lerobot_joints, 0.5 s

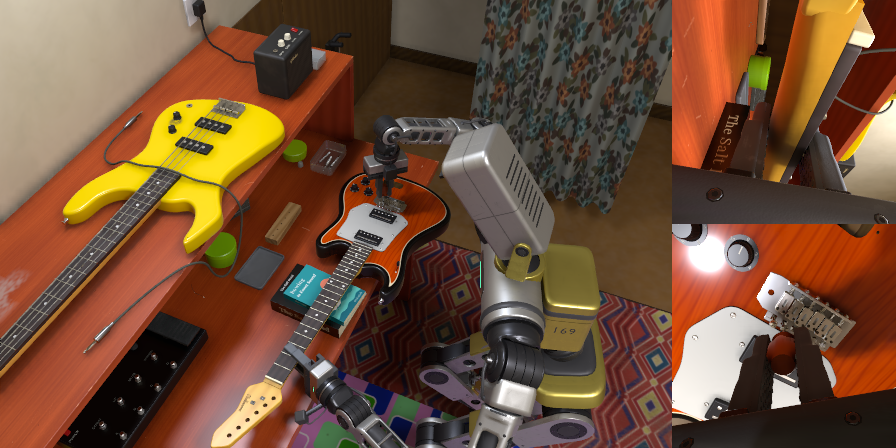R joints 46 79 -29 114 -88 107 -85, 356 -381 109, 1 5 -100, -90 -44 -4, 17. L joints 17 51 -34 114 -136 6 94, 518 145 85, 78 -63 -1, -3 -5 100, 22. Torso joints 220. Base. Camera 263 916 1368, 12 -67 -73, -99 -15 -3
{"right_j1.pos": 46.2, "right_j2.pos": 79.0, "right_j3.pos": -28.6, "right_j4.pos": 113.9, "right_j5.pos": -87.6, "right_j6.pos": 107.5, "right_j7.pos": -84.9, "right_grip.pos": 16, "left_j1.pos": 17.5, "left_j2.pos": 51.1, "left_j3.pos": -33.6, "left_j4.pos": 114.2, "left_j5.pos": -135.8, "left_j6.pos": 6.5, "left_j7.pos": 94.5, "left_grip.pos": 20, "t1.pos": 219.6, "forward.pos": 0.0, "left.pos": 0.0, "turn_left.pos": 0.0}

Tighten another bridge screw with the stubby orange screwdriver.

{"right_j1.pos": 45.6, "right_j2.pos": 78.3, "right_j3.pos": -27.8, "right_j4.pos": 113.9, "right_j5.pos": -87.8, "right_j6.pos": 107.8, "right_j7.pos": -152.9, "right_grip.pos": 9, "left_j1.pos": 17.4, "left_j2.pos": 51.1, "left_j3.pos": -33.9, "left_j4.pos": 113.7, "left_j5.pos": -135.7, "left_j6.pos": 5.9, "left_j7.pos": 94.4, "left_grip.pos": 0, "t1.pos": 219.4, "forward.pos": -0.2, "left.pos": 0.0, "turn_left.pos": 0.0}
